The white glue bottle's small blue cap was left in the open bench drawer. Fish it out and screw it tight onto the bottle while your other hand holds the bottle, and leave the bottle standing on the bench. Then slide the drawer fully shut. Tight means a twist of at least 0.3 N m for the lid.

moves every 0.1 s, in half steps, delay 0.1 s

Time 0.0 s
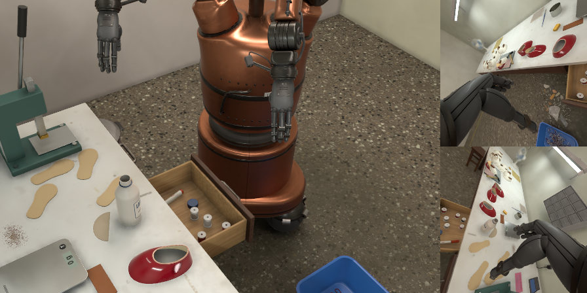C541 R435682534500600501497501400080t513490603i518589604m503590605r489590602e456602624 L536704496500600500503500600081t513510603i518411604m503411605r489410602e552617585

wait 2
Ri501500500r500491501
Rm501500500r500464495
Ri502500500m502500500r502447472
Rr502458456
Rr502482465
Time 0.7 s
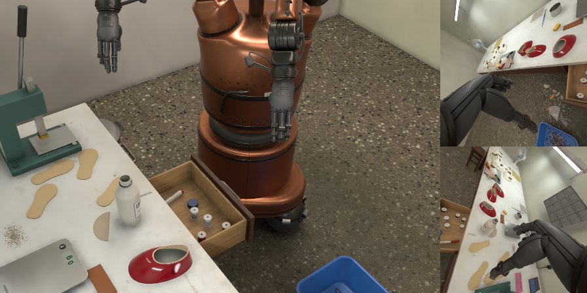C541 R435682534500600501497501400080t513490603i519589604m505590605r490542586e456602624 L536704496500600500503500600081t513510603i518411604m503411605r489410602e552617585

Rr501497483
Rr500499494
Rr500500495
R500506500 L500506500
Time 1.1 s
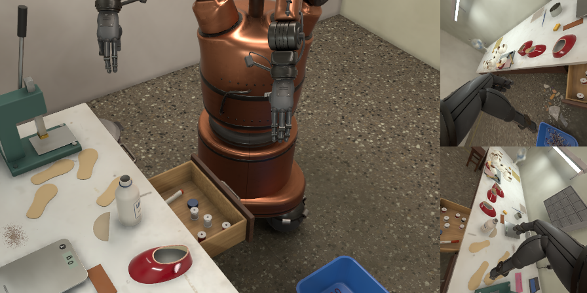C541 R435682534500600501497501400080t513489603i520589604m505590605r492533558e456602624 L536704496500600500503500600081t513510603i518411604m503411605r489410602e552617585

R500520500e500518500 L500520500e500518500
R500534500e500536500 L500534500e500536500
R500542500e500544502 L500542502e500544502
R500536500e502542502 L500536500e502540502
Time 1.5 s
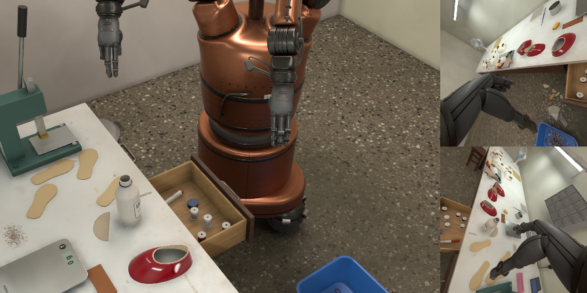C541 R435687534500600501497501400080t513489603i520589604m505590605r491534556e456609623 L536710496500600500503500600081t513510603i518411604m503411605r489410602e552624584

R500524502e502530502 L502524500e502528502
hold
hold
hold
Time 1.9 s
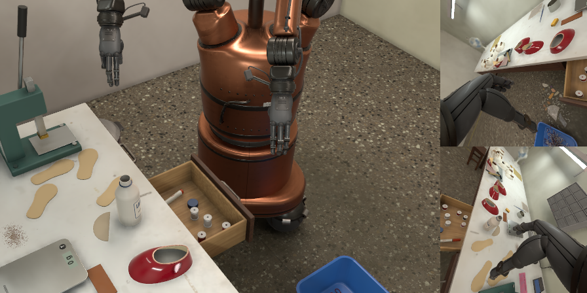C541 R435691534500600501497501400080t513489603i520589604m505590605r491534555e456613624 L536714496500600500503500600081t513510603i518411604m503411605r489410602e552627585

hold
hold
R502504490500502500500t500509501i500488501m500491500
R503510478500504500500t500512501i500485501m500488500
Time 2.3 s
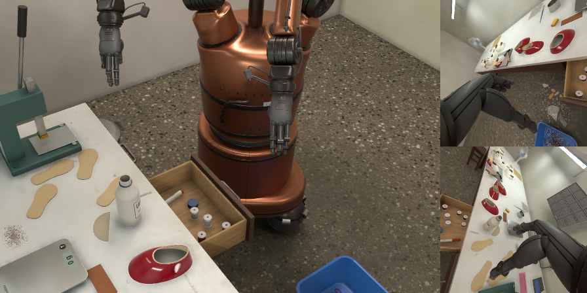C541 R435692534500600501497501400080t513490603i520588605m505589605r491534555e456613623 L536714496500600500503500600081t513510603i518411604m503411605r489410602e552627585

R507520458500508500500t500514501i500487500m500488500
R509528442500512500500t500511500i500496500m500488500
R512536426500516500500t500505500i500496500m500495500
R512540416498518500500t500504500m500495500
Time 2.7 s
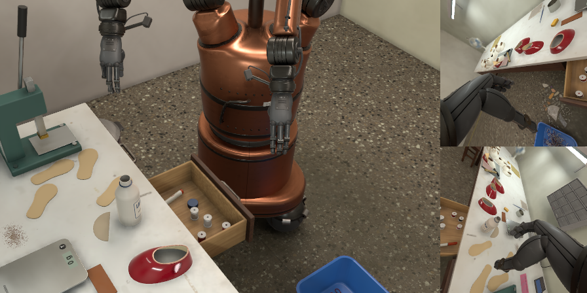C541 R436696525500600501491501400057t513504605i520573605m505575605r491534555e455615616 L536714496500600500503500600081t513510603i518411604m503411605r489410602e552627585

R514544412498518500500t500510500i500494500m500496500r500500499
R514544412500518500500t500501500i500499500m500499500r500501500
R514542412500518500500t500511499i500494500m500494499r500500499
R514542414498518500500t500497500i500501500m500501500r500500501
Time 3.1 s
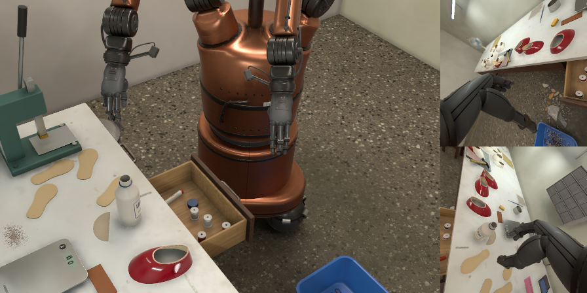C541 R439706504500600501476501403046t513511605i520569605m505570605r491534555e461625591 L536714496500600500503500600081t513510603i518411604m503411605r489410602e552627585

R514544416498518500500i500502500m500501500
R512544420498518502500
R510546434498514502500m500501500
R509550452500510500500
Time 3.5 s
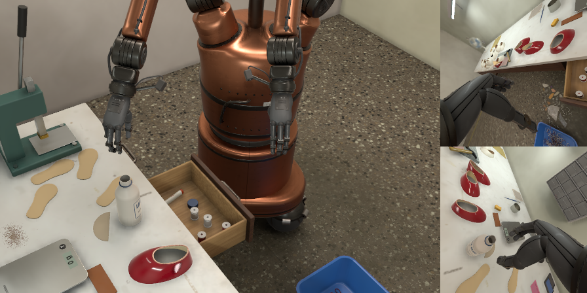C541 R442716486500600500464500407048t513509605i520570605m505570605r491534556e469638575 L536714496500600500503500600081t513510603i518411604m503411605r489410602e552627585

R503548474500506500500
R500544488
R500530496
R500520500
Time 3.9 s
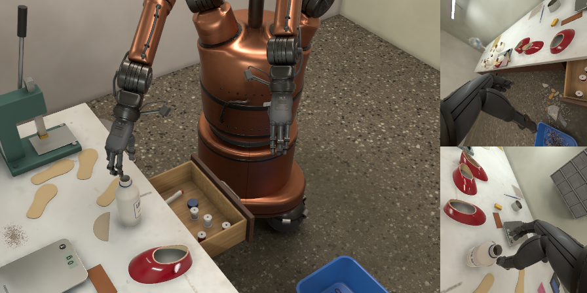C541 R443726480500600501460500408048t513509605i520570605m505570605r491534556e470646570 L536714496500600500503500600081t513510603i518411604m503411605r489410602e552627585

hold
hold
hold
R502500500
Rt500505500i500495500m500495500
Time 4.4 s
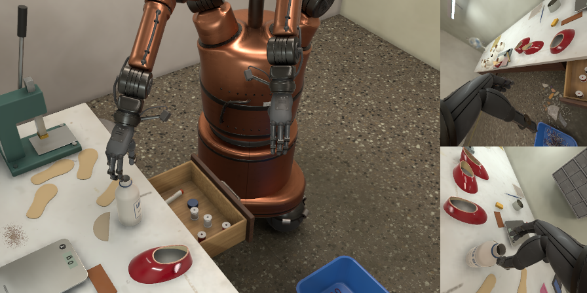C541 R443728480500600500460500408049t513509605i520570605m505570605r491534556e470646569 L536714496500600500503500600081t513510603i518411604m503411605r489410602e552627585

R500506502
R500514504t500505500i500495500m500495500
R500522504t500504500i500495500m500495500
R502526502t500504500i500495500m500495500
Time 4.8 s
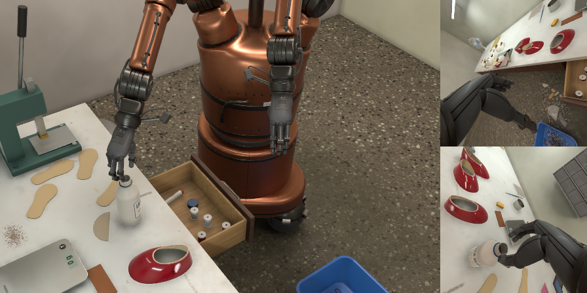C541 R443731481500600500460500408037t513514605i520564606m505564605r491534556e470648569 L536714496500600500503500600081t513510603i518411604m503411605r489410602e552627585

R500526502t500504500i500494500m500495500
R500520500t500505500i500494500m500495500
R500512500t500505500i500494500m500495500
Rt500505500i500494500m500501500
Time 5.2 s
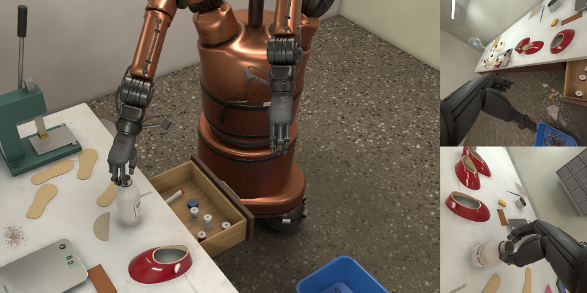C541 R443735480500600500461500408025t513520605i520557606m505558605r491534556e470650568 L536714496500600500503500600081t513510603i518411604m503411605r489410602e552627585

Rt500505500i500494500m500502500
R500498502500498500500t500501500
Rt500509497i499495498m500494498r500500499
R500500500500498500500t501518494i498491496m500489497r500500497
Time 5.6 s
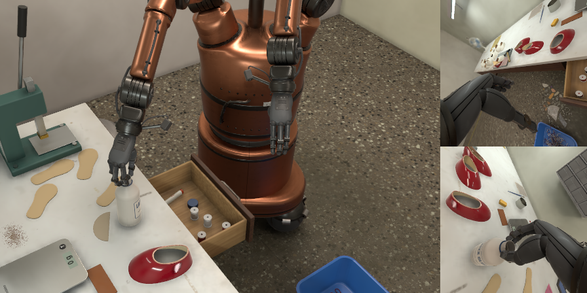C541 R443735481500600500461500408022t513522605i520553606m505559605r491534556e470650568 L536714496500600500503500600081t513510603i518411604m503411605r489410602e552627585

R500498500t503525490i498488495m500487495
R500494502i498488496r500500497
R500490504t503524491i498488496m499487496
R502486508t502525490i498487495m499486495r500500498 L500498502
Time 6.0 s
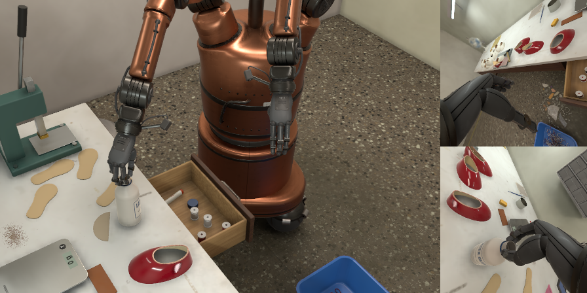C541 R443735481500600500462500408017t513525604i519552605m505557605r492534552e470649568 L536714496500600500503500600081t513510603i518411604m503411605r489410602e552627585

R502486518r500500498
R503488528r500500498
R505490538t502526489i498487495m500485494r500500498
R505492546
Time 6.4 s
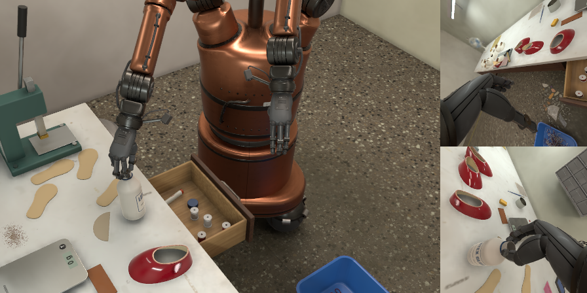C541 R444733487500600500462500408016t513525604i519551605m505557605r492534550e470644571 L536714496500600500503500600081t513510603i518411604m503411605r489410602e552627585

R505496548r500501498
R505498542
R503502532
R503504522
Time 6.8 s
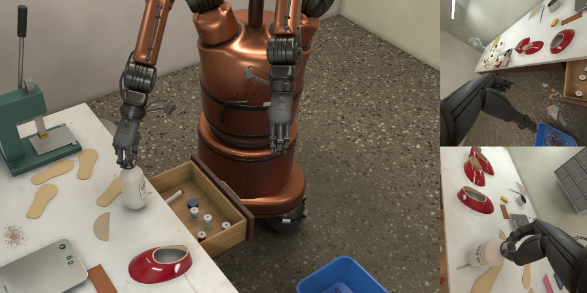C541 R445734495500600500462500408016t513525604i519551604m506557605r492535548e471638575 L536714496500600500503500600081t513510603i518411604m503411605r489410602e552627585

R502504510i499488496r500501499
R500504504
R500504502
R500502500i497490496m499484493
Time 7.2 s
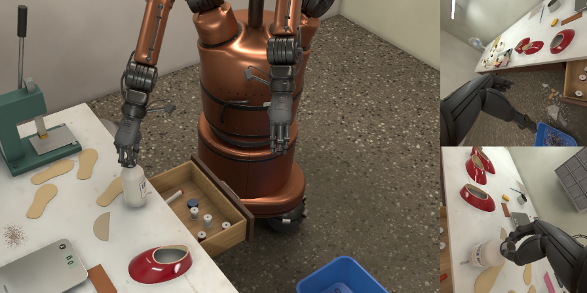C541 R445735497500600500462500408015t513525604i521549605m506557605r491536547e471638575 L536714496500600500503500600081t513510603i518411604m503411605r489410602e552627585

hold
hold
hold
R500502502t502514496i499495498m499491497
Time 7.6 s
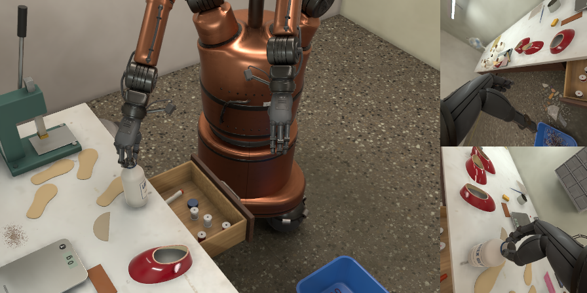C541 R445735497500600500462500408015t512525604i519549605m505557605r491536547e471638575 L536714496500600500503500600081t513510603i518411604m503411605r489410602e552627585

R500502502500502500500t501500500i501500500m500499500
Rt500498500i500502500m500502500
Rt500497500i500504500m501504500
R500496500t500491499i501513500m501510499r500499502
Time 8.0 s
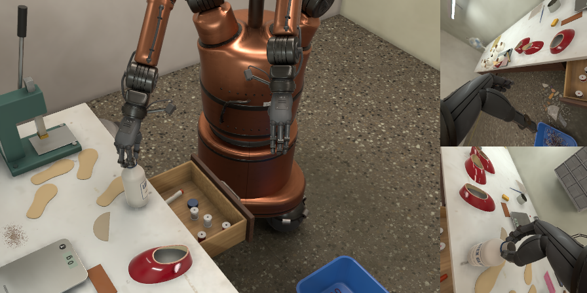C541 R445736497500600500461500408021t513522604i520552605m505560606r491536547e472638574 L536714496500600500503500600081t513510603i518411604m503411605r489410602e552627585

R500488500500498500500t500486500i501520500m500512499r500499504
R500478500t500490500i499516500m500506500r500498505
R500474502i499506500r500499505
R504478502r500499504
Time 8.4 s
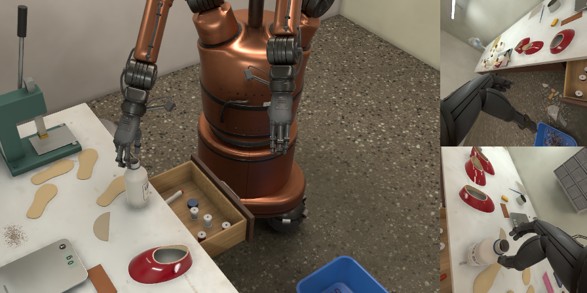C541 R445732497500600500462500408046t512511604i520570605m506569605r492534552e471636576 L536714496500600500503500600081t513510603i518411604m503411605r489410602e552627585

R508484504r500500503
R522488513
R541492523
R561498535
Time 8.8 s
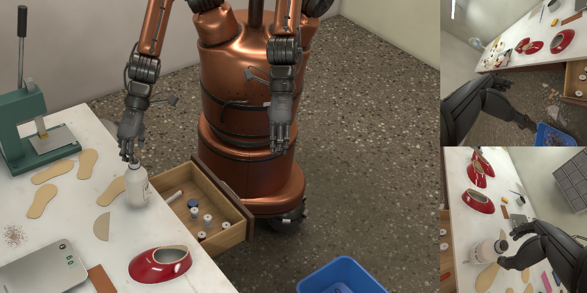C541 R450729500500600500462500408046t512510604i520569605m506569605r492534555e476632578 L536714496500600500503500600081t513510603i518411604m503411605r489410602e552627585

R575506542
R579518544500502500500
R575532544500506500500
R567550538500510500500
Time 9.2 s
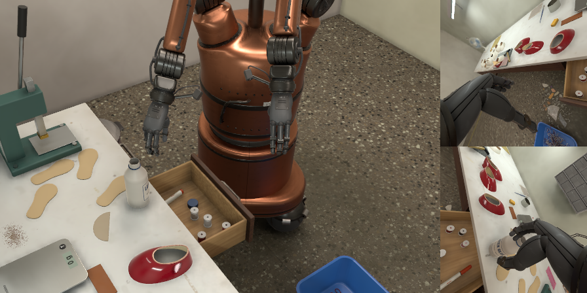C541 R466733509500600500460500408046t512510604i520569605m506569605r492534555e493629579 L536714496500600500503500600081t513510603i518411604m503411605r489410602e552627585

R559564533502514500500
R551578531502518500500
R547584529500518500500
R541586523500518500500
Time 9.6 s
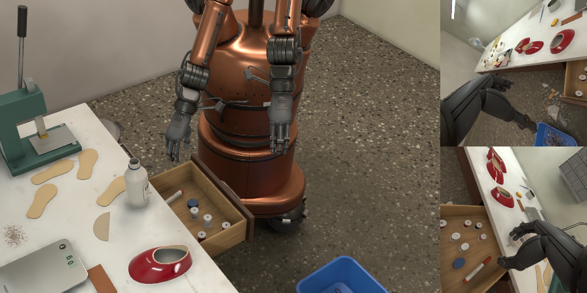C541 R478749516500600500449500414046t512510604i520569605m506569605r492534555e512639574 L536714496500600500503500600081t513510603i518411604m503411605r489410602e552627585

R534586519500516500500
R526586515500510500500
R516584510500506500500
R508576504
